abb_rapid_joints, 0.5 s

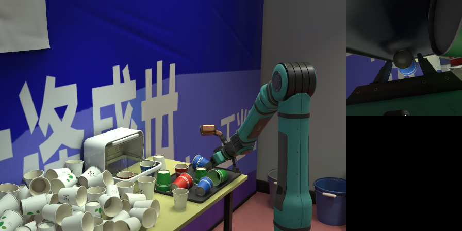R joints 53 -1 133 82 29 -107, 514 -429 756, 74 -20 -64, 26 97 0, 67. Camera -174 1451 1462, 41 -88 -23, -91 -42 0
MoveAbsJ [53.1,-0.5,132.5,81.6,28.5,-107.0], vmax, fine, tool0;
g_MoveTo 67.3;

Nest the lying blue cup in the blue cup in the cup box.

MoveAbsJ [50.4,-2.7,122.9,39.0,34.6,-63.5], vmax, fine, tool0;
